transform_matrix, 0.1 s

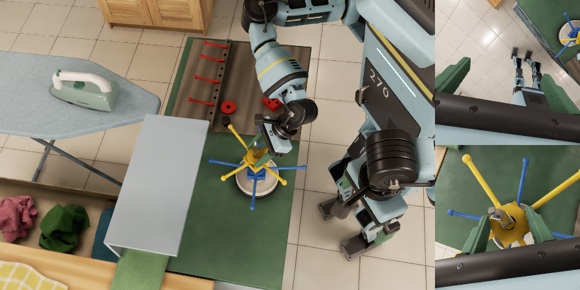R 470 -55 174, 63 -7 -78, -11 -99 0, 55. L 401 312 519, 0 0 -100, 0 -100 0, 110. Base. Camera 698 519 1323, -10 -49 -87, -93 37 -10
right matrix: 0.772 -0.110 0.626 0.470 -0.087 -0.994 -0.067 -0.055 0.629 -0.003 -0.777 0.174; gripper: 0.055
left matrix: 1.000 -0.001 0.000 0.401 -0.001 -1.000 0.000 0.312 0.000 0.000 -1.000 0.519; gripper: 0.110
base: 0.000 0.000 0.000

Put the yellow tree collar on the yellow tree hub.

right matrix: 0.774 -0.110 0.624 0.470 -0.087 -0.994 -0.067 -0.055 0.628 -0.003 -0.779 0.173; gripper: 0.045
left matrix: 1.000 -0.001 -0.001 0.401 -0.001 -1.000 0.000 0.312 -0.001 0.000 -1.000 0.519
